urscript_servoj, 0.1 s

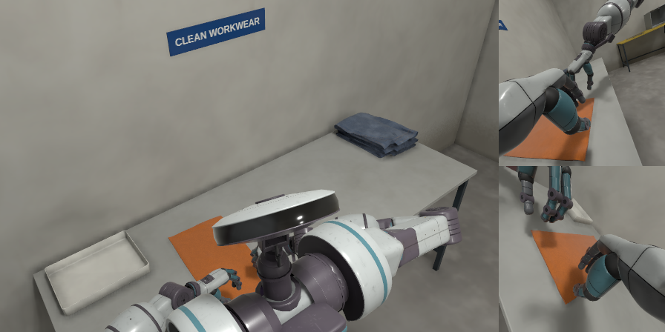R joints 6 74 -30 131 25 -35 31, 466 -278 889, 21 1 -98, 81 55 18, 39, tips 22 29 153, 30 88 155, 6 88 155. L joints 54 45 -77 121 70 -26 -11, 425 -92 920, -5 -46 -89, -27 86 -43, 39, tips 21 -28 154, 30 -87 154, 6 -88 155. Torso joints 550. Base. Camera -426 368 2176, 68 -45 -58, -58 -81 -4
servoj([0.1042, 1.2845, -0.5157, 2.2907, 0.4344, -0.6028, 0.5481]) # right
rq_move(172) # right
set_thumb([0.022, 0.029, 0.153]) # right
set_index([0.030, 0.088, 0.155]) # right
set_middle([0.006, 0.088, 0.155]) # right
servoj([0.9354, 0.7892, -1.3428, 2.1186, 1.2200, -0.4583, -0.1833]) # left
rq_move(172) # left
set_thumb([0.021, -0.028, 0.154]) # left
set_index([0.030, -0.087, 0.154]) # left
set_middle([0.006, -0.088, 0.155]) # left
set_torso([0.550])
set_base([0.000, 0.000, 0.0000])

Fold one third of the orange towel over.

servoj([0.0875, 1.2544, -0.4886, 2.3024, 0.4029, -0.6768, 0.6124]) # right
rq_move(173) # right
servoj([0.9486, 0.7582, -1.3203, 2.1237, 1.0971, -0.6086, -0.0149]) # left
rq_move(171) # left
set_index([0.030, -0.088, 0.155]) # left
set_base([0.000, 0.000, 0.0001])
